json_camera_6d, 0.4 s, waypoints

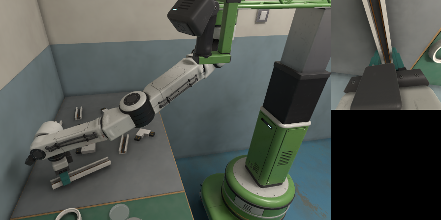R -407 276 856, -1 85 52, 57 43 -70, 35. Base. Camera 718, 0 -85 -52
{"arm": {"position": [-0.407, 0.276, 0.856], "rotation": [0.821, -0.293, 0.490, 0.571, 0.435, -0.696], "gripper": 0.035}, "base": [0.000, 0.000, 0.000]}

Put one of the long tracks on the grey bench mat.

{"arm": {"position": [-0.375, 0.181, 0.974], "rotation": [0.893, -0.234, 0.384, 0.450, 0.472, -0.758], "gripper": 0.000}, "base": [0.000, 0.000, 0.000]}
